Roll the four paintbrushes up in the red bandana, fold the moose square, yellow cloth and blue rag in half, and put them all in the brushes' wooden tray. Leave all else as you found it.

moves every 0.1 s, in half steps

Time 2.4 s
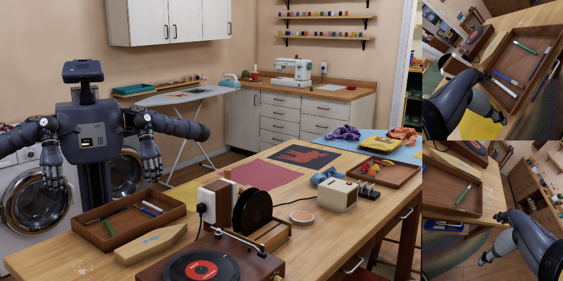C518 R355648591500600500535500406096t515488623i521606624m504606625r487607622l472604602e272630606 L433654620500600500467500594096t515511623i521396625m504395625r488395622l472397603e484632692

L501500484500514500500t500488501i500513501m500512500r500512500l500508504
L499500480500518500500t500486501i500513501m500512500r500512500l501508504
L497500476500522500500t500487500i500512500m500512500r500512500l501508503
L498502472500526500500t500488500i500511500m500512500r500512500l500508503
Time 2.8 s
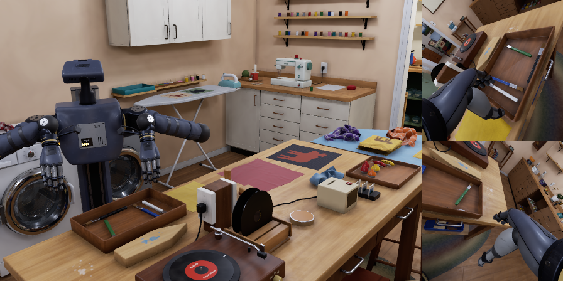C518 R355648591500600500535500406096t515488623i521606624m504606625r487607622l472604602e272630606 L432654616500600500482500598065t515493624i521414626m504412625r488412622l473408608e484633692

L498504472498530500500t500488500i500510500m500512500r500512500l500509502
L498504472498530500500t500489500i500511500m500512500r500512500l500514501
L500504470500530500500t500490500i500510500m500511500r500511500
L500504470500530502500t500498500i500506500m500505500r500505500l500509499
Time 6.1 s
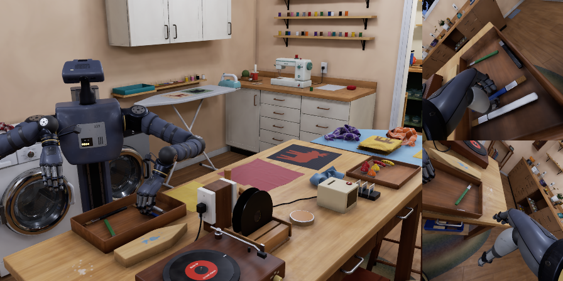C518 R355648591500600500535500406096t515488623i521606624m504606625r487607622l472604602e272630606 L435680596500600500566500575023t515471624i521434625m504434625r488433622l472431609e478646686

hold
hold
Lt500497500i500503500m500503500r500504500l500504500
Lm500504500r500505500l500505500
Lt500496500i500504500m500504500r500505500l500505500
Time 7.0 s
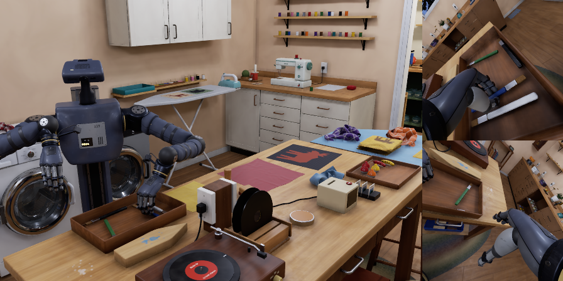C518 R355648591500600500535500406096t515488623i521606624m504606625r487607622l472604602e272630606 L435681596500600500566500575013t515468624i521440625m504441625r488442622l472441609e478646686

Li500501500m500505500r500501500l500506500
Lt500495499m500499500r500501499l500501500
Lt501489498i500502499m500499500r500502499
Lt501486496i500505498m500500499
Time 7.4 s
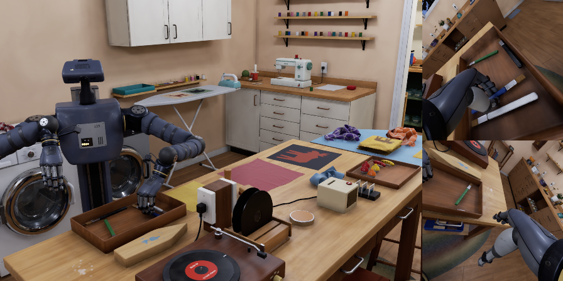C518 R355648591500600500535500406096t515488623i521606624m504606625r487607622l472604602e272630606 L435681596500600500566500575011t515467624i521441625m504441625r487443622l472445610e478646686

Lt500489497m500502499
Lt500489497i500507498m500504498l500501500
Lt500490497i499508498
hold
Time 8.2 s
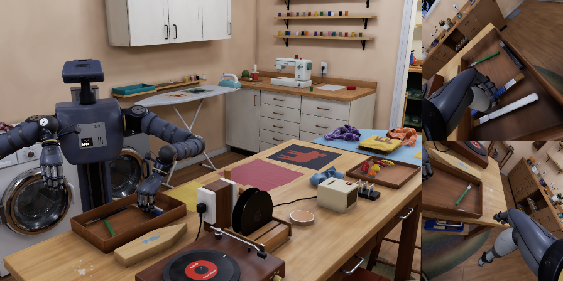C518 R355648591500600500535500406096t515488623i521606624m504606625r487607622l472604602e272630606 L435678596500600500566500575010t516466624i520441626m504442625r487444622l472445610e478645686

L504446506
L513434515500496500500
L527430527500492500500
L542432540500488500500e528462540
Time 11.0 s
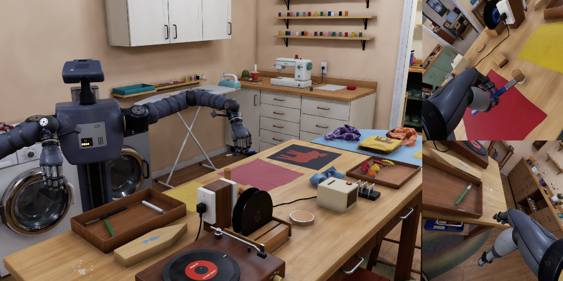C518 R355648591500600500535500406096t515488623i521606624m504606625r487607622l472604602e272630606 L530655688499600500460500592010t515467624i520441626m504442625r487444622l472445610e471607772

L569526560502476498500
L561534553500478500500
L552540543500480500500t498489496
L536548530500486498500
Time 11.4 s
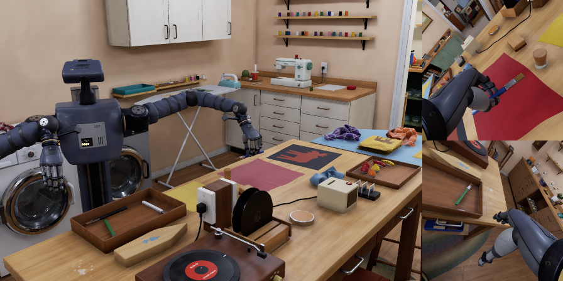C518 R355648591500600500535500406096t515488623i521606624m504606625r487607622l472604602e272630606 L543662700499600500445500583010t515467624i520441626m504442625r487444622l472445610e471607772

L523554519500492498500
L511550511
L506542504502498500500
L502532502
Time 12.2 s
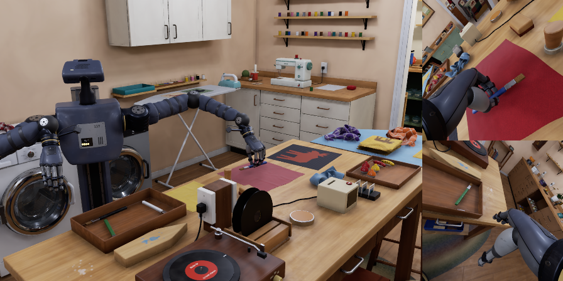C518 R355648591500600500535500406096t515488623i521606624m504606625r487607622l472604602e272630606 L547676704500600500441500581010t514467624i520442625m504442625r487444622l472445610e473610771

hold
L500502500
L500508500500498500500
L500512500500496500500
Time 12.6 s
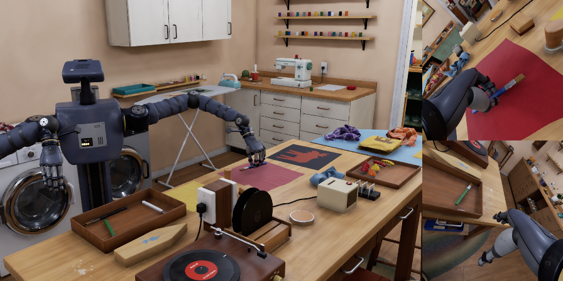C518 R355648591500600500535500406096t515488623i521606624m504606625r487607622l472604602e272630606 L547677704500600500440500580010t514467624i520442625m504442625r487444622l472445610e473610770

L500516500500494500500
L500520500500494500500
L500518500500494500500
L500512500
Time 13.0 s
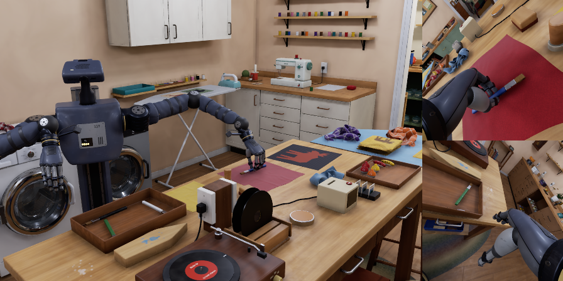C518 R355648591500600500535500406096t515488623i521606624m504606625r487607622l472604602e272630606 L547681703500600500437500577010t514467624i520442625m504442625r487444622l472445610e474610770

hold
hold
L500500500t501489497r500501500
L500500500500498500500
hold
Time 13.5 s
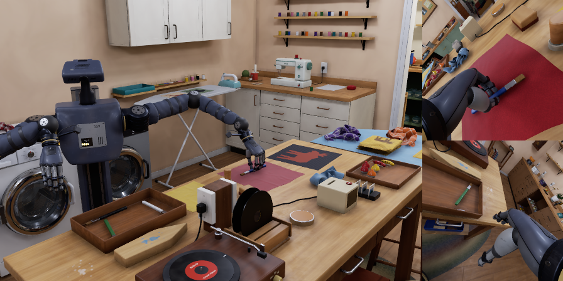C518 R355648591500600500535500406096t515488623i521606624m504606625r487607622l472604602e272630606 L547682703500600500436500577010t514467624i520442626m504442625r487444622l472445610e474609770

hold
Lt501492498i500505498m501502499
Lt500497499i500502499m500501499
Lt500501500i500499500m500499500r500499500l500499500
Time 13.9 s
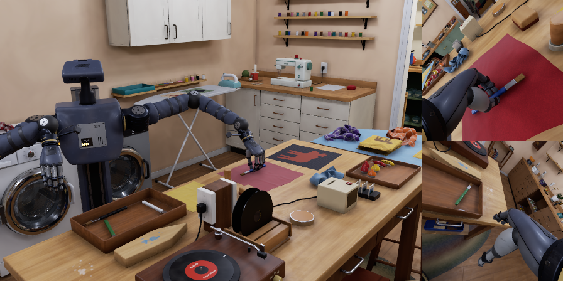C518 R355648591500600500535500406096t515488623i521606624m504606625r487607622l472604602e272630606 L547682703500600500436500577011t515467624i520441625m504442625r487444622l472445610e474609770

Lt500502500i500498500m500498500r500497500l500497500
Lt500503500i500497500m500496500r500496500l500496500
Lt500504500i500496500m500495500r500495500l500495500
Lt500505500i500493500m500493500r500491500l500490500
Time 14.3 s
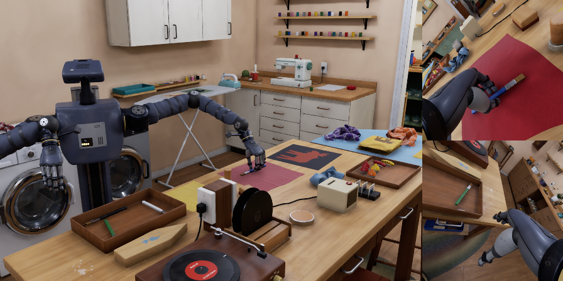C518 R355648591500600500535500406096t515488623i521606624m504606625r487607622l472604602e272630606 L547682703500600500436500577018t515471624i520438625m504438625r487440622l472441610e474609770

Lt500503500i500495500r500492500
Ll501492500
hold
hold
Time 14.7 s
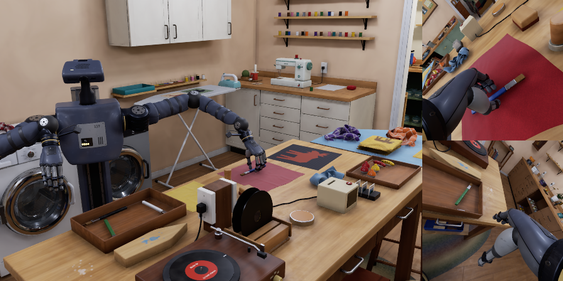C518 R355648591500600500535500406096t515488623i521606624m504606625r487607622l472604602e272630606 L547682703500600500436500577026t515474624i520433625m504433625r487432622l473431610e474609770

hold
hold
L500488500
L500472500
L498458500500502500500
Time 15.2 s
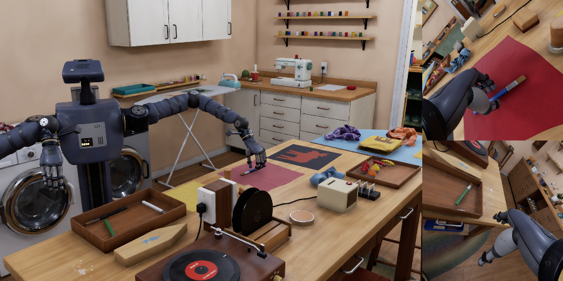C518 R356648591500600500535500406096t515488623i521606624m504606625r487607622l472604602e272630606 L547679703500600500436500577026t515474624i520433625m504433625r487432622l473430610e473609770

L494446496500504500500
L485434489500508500500
L473426480500514500500
L460432468500520500500
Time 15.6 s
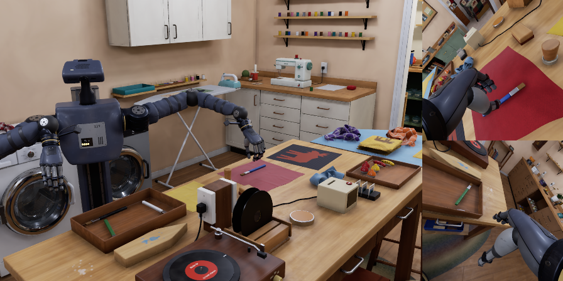C518 R356648591500600500535500406096t515488623i521606624m504606625r487607622l472604602e272630606 L545667702500600500440500580026t515474624i520433625m504433625r487432622l473430610e471607772

L444446455500526500500
L435462446500528500500
L429474440500528500500
L427482436500528502500
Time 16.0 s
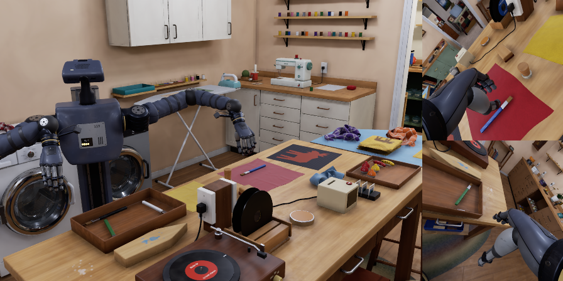C518 R355648591500600500535500406096t515488623i521606624m504606625r487607622l472604602e272630606 L530656689501600500459500591026t515474624i520433625m504433625r487432622l473430610e471606772

L427486434500526502500
L427492434498526502500
L427494434498526500500
L427496434500528500500
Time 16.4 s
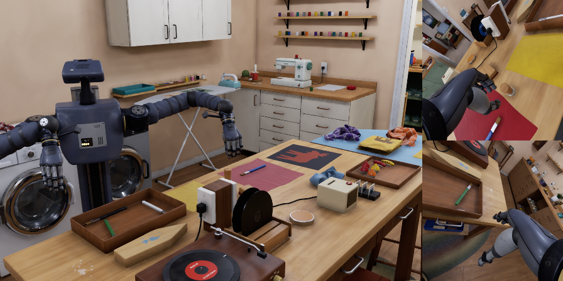C518 R355648591500600500535500406096t515488623i521606624m504606625r487607622l472604602e272630606 L514653674500600500478500598026t515474624i520433625m504433625r487432622l473430610e474608769

L427498434500528500500
L430500432500528502500
L430502432500528502500
L430502432500528500500
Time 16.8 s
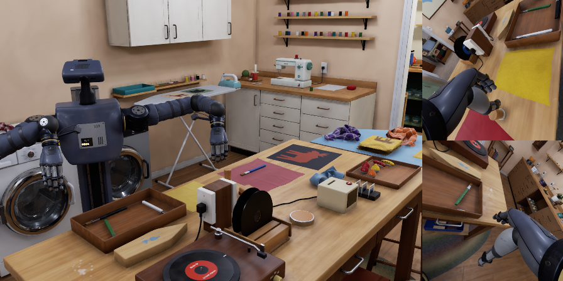C518 R355648591500600500535500406096t515488623i521606624m504606625r487607622l472604602e272630606 L498653659500600500500500600026t515474624i520433625m504433625r487432622l473430610e480613760

L428502432500528500500
L430502432500528500500
L430502432498528500500
L430504432498528502500
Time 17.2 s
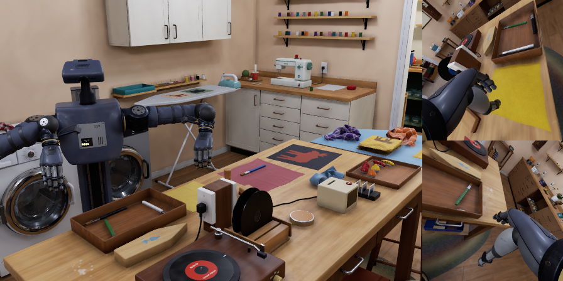C518 R355648591500600500535500406096t515488623i521606624m504606625r487607622l472604602e272630606 L483654644500600500522500598026t515474624i520433625m504433625r487432622l473430610e487621744

L430504432500528502500
L430504432500528500500e511536408
L430506432500528500500e505526408
L432508432500528500500
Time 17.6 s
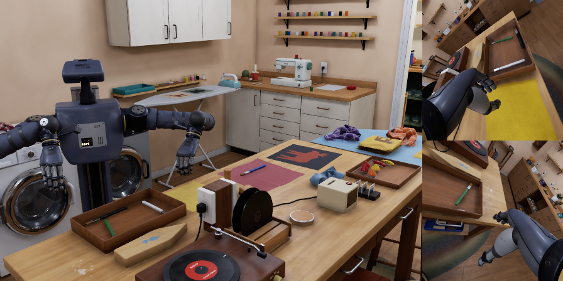C518 R356648591500600500535500406096t515488623i521606624m504606625r487607622l472604602e272630606 L467655629500600500542500591026t515474624i520433625m504433625r487432622l473430610e490629724

L430508432498526500500
L432512432498526500500
L433516434500524500500
L439524441500522500500
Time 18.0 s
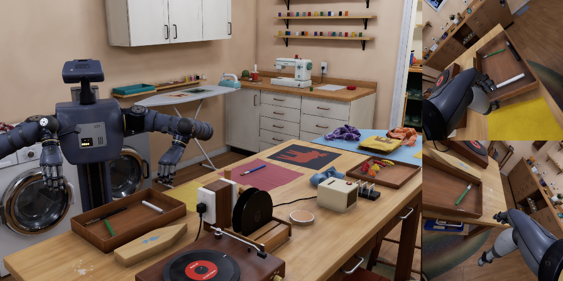C518 R355648591500600500535500406096t515488623i521606624m504606625r487607622l472604602e272630606 L452658613500600500560500580026t515474624i520433625m504433625r487432622l473430610e487635703

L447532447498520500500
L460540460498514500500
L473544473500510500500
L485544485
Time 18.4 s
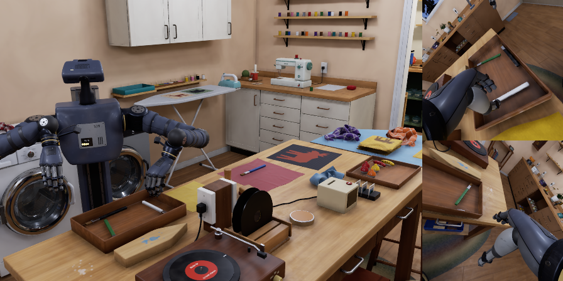C518 R355648591500600500535500406096t515488623i521606624m504606625r487607622l472604602e272630606 L443666604500600500569500572026t515474624i520433625m504433625r487432622l473430610e482640692

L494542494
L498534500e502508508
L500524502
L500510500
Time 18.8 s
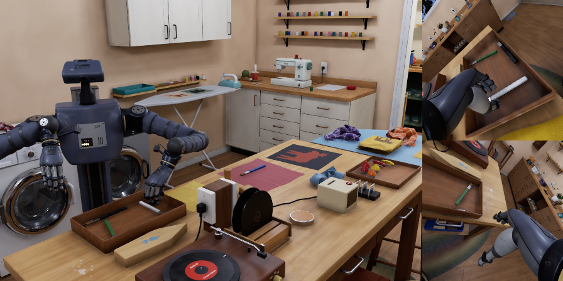C518 R355648591500600500535500406096t515488623i521606624m504606625r487607622l472604602e272630606 L442674603500600500569500572026t515474624i520433625m504433625r487432622l473430610e482642692

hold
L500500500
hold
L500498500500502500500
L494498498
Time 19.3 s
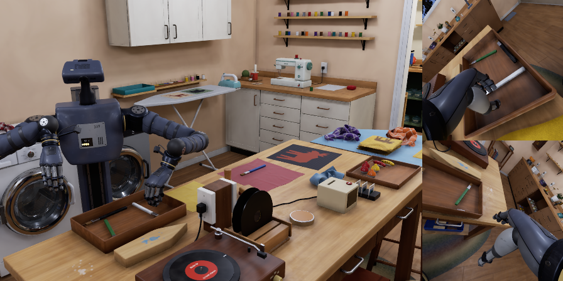C518 R355648591500600500535500406096t515488623i521606624m504606625r487607622l472604602e272630606 L442674603500600500570500572026t515474624i520433625m504433625r487432622l473430610e482643692

L484500493500504500500
L476502491500508500500
L473504488500508500500
L471508488500508500500
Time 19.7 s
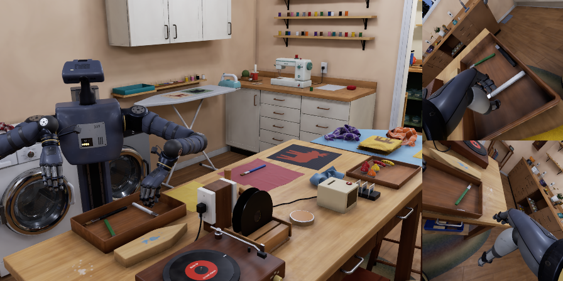C518 R355648591500600500535500406096t515488623i521606624m504606625r487607622l472604602e272630606 L437675601500600500573500568026t515474624i520433625m504433625r487432622l473430610e480643689

L472514490500510500500
L480520495500508500500
L492524498500504500500
L498520500
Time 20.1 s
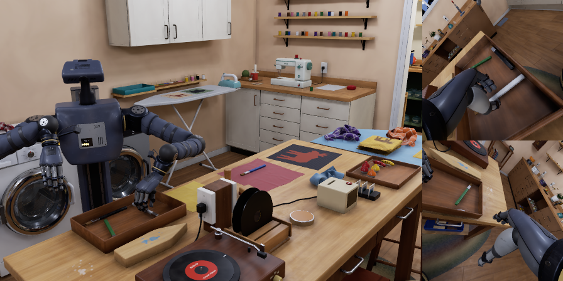C518 R355648591500600500535500406096t515488623i521606624m504606625r487607622l472604602e272630606 L433679599500600500577500564026t515474624i520433625m504433625r487432622l473430610e478646686

L500514500
L500508500
hold
hold
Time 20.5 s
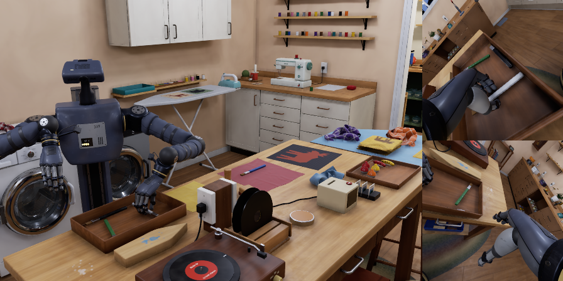C518 R355648591500600500535500406096t515488623i521606624m504606625r487607622l472604602e272630606 L433681599500600500577500564026t515474624i520433625m504433625r487432622l473430610e478646686

hold
Lt500494500i501505500m500505500r500505500l500505500
hold
Lt500495500i500506500m500505500r500505500l500505500
Lt500495500i500506500m500505500r500505500l500506500
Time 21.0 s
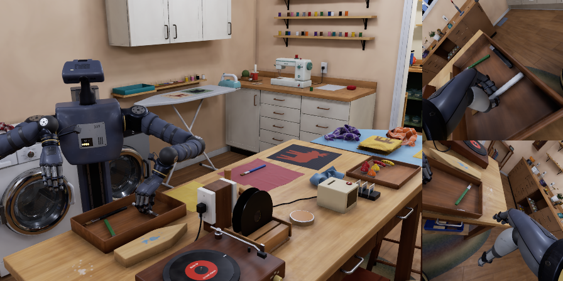C518 R355648591500600500535500406096t515488623i521606624m504606625r487607622l472604602e272630606 L433681599500600500577500564015t515468624i521439626m504438625r487438622l473436610e478646686

Lt500496500i500506500m500505500r500505500l500506500
Lt500501500i500501500m500505500r500505500l500506500
Lm500505500r500505500l500506500
Lt501494499i500504499m500500499r500506500
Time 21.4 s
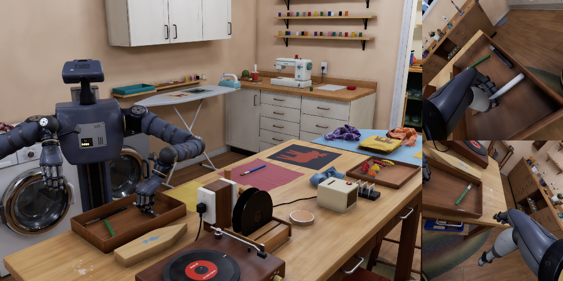C518 R355648591500600500535500406096t515488623i521606624m504606625r487607622l472604602e272630606 L433681599500600500577500564013t515469625i521440626m504443626r487444622l472444610e478646686

Lt501488497i500507498
Lt501484496i499508498m500500499r501502499
Lm500502499r501503499
Lt501486496i499508497
Lt501487496r500503499
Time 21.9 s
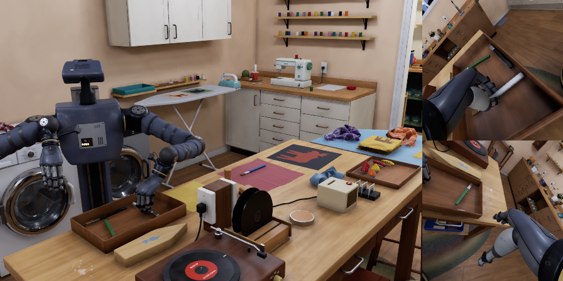C518 R355648591500600500535500406096t515488623i521606624m504606625r487607622l472604602e272630606 L433681599500600500577500564010t515467625i521441626m504442625r487445622l473445610e478646686

hold
Lr500503498
L500494500
L502482498
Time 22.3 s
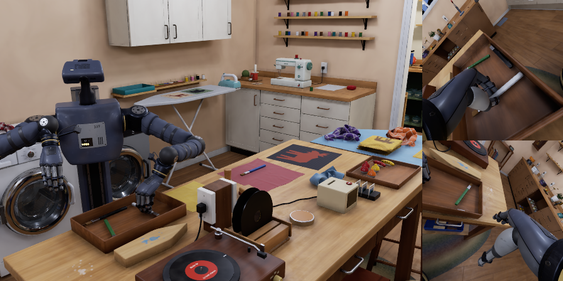C518 R355648591500600500535500406096t515488623i521606624m504606625r487607622l472604602e272630606 L433680600500600500577500564010t515467625i521441626m504442625r487446622l473445610e478646686

L506466496
L510452495
L516440501500498500500t500487496i500509497r501501500
L525430513500494500500
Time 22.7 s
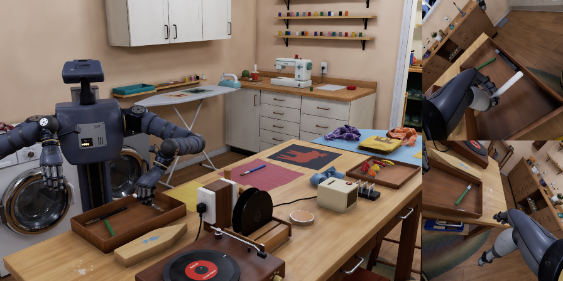C518 R355648591500600500535500406096t515488623i521606624m504606625r487607622l472604602e272630606 L435670599500600500576500565010t515466625i521441626m504442625r487447621l473445610e478642685

L539428528500488500500e524460529
L550432541500480500500e530462546
L557446553500476500500
L565466562500474500500
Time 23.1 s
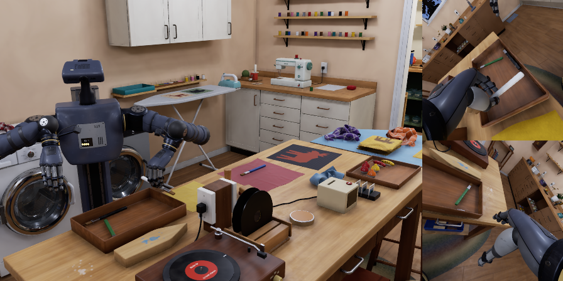C518 R355648591500600500535500406096t515488623i521606624m504606625r487607622l472604602e272630606 L446656608500600500567500575010t515466625i521441626m504441625r488446622l473445610e484635695

L569482566500472500500
L568490568500472502500
L568494568498474502500
L568496568498474502500
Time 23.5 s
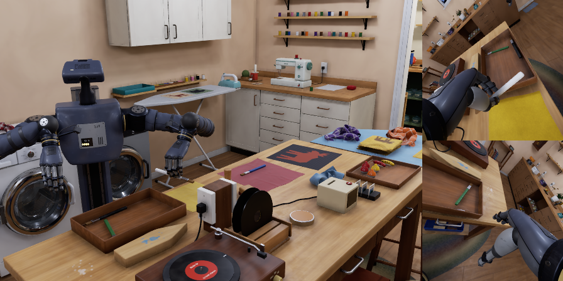C518 R355648591500600500535500406096t515488623i521606624m504606625r487607622l472604602e272630606 L459653621499600499552501586010t515466625i521441626m504441625r488446622l473445610e489632716

L570496570498474502500
L570496570498474500500
L568496570498474500500
L568498570498474502500
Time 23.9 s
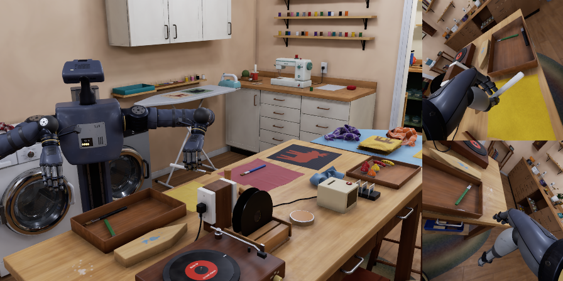C518 R355648591500600500535500406096t515488623i521606624m504606625r487607622l472604602e272630606 L476652638499600496531504595010t515466625i521441626m504441625r488446622l473445610e488624739

L568498570498474502500m501504499
L568498570498474500500
L568498570496474500500e466458576
L568498570496474500500
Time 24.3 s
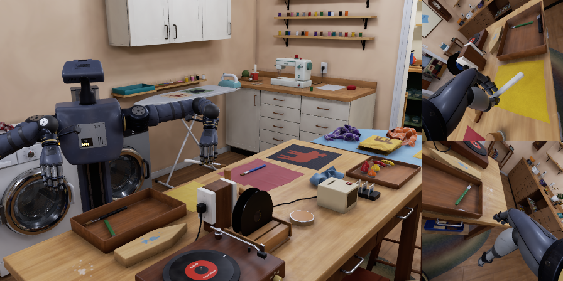C518 R355648591500600500535500406096t515488623i521606624m504606625r487607622l472604602e272630606 L492652654499600494511506599010t515466625i522441626m504442625r488446622l473445610e481614758

L568498570496474500500
L568500570496474500500
L568502570496474500500
L568502570496472500500t502488496m500504498
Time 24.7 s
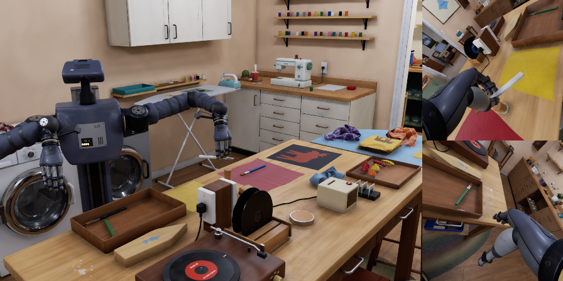C518 R355648591500600500535500406096t515488623i521606624m504606625r487607622l472604602e272630606 L507652669501600490491510599010t515466625i522441626m504442625r488446622l473445610e473607770

L568504570494472500500
L568508570494472500500
L566514570494472500500
L566516568494472500500
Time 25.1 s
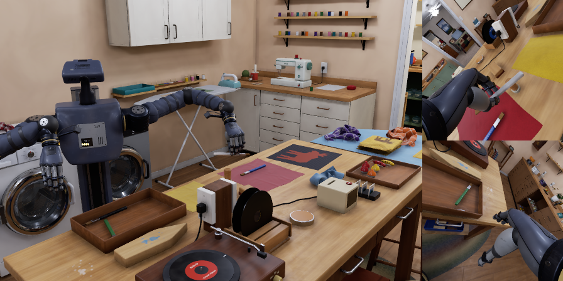C518 R355648591500600500535500406096t515488623i521606624m504606625r487607622l472604602e272630606 L522654685503599486469515594010t515466624i522441626m504442625r488447621l473445610e466605777

L566520568494472498500
L565526566492474498500
L561534561492476498500
L553540553494478496500
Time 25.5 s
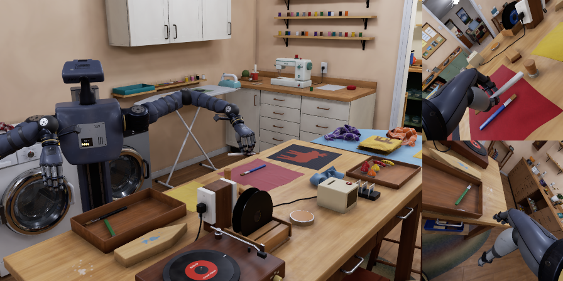C518 R355648591500600500535500406096t515488623i521606624m504606625r487607622l472604602e272630606 L536660699508598481451520585010t515466624i522441626m504442625r488447621l473445610e463608781

L540548540496482494500
L525554523498486494500
L513552513500492492500
L506546506500494492500
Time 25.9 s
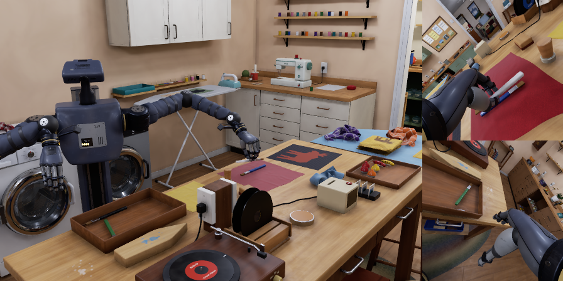C518 R355648591500600500535500406096t515488623i521606624m504606625r487607622l472604602e272630606 L543671706515597480444525579010t515466624i522441626m504442625r488447621l473445610e463611782

L502536502502496494500
L500528500502498496500
L500518500
L500506500
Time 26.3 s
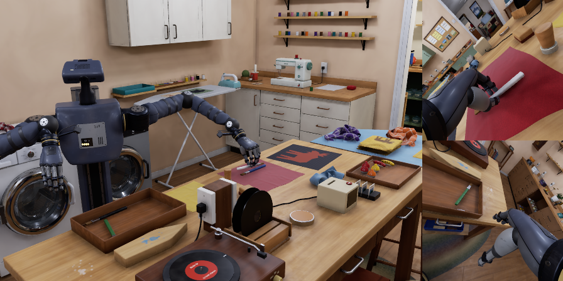C518 R355648591500600500535500406096t515488623i521606624m504606625r487607622l472604602e272630606 L544677706518597481443526578010t515466624i522441626m504442625r488447621l473445610e464612781

Lr499499501
hold
hold
hold
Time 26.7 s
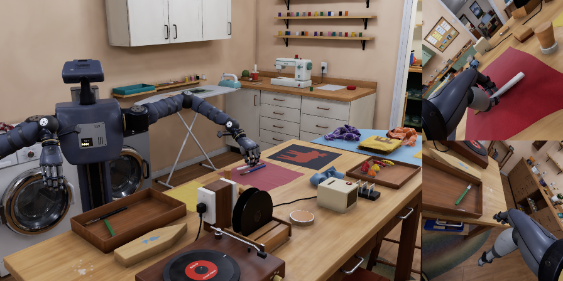C518 R355648591500600500535500406096t515488623i521606624m504606625r487607622l472604602e272630606 L544677706518597482443526578010t515466624i522441626m504442625r487447622l473445610e464612781

hold
hold
L500506500498496502500
L500510500498492502500
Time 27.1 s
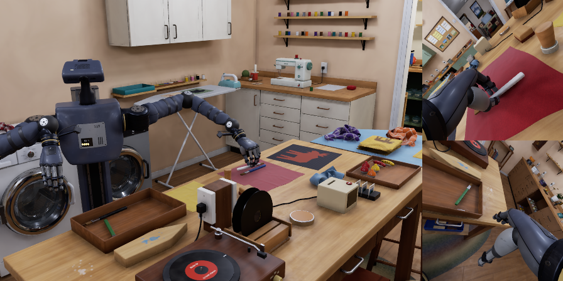C518 R355648591500600500535500406096t515488623i521606624m504606625r487607622l472604602e272630606 L544678706518597481442526577010t515466624i522441626m504442625r487446622l473445610e464612781

L498512498498492502500
L498508498498494502500m499500500r501503499
Lt500496499m500499501
L500500500500498500500t499503503i500500502m500502502l500502500
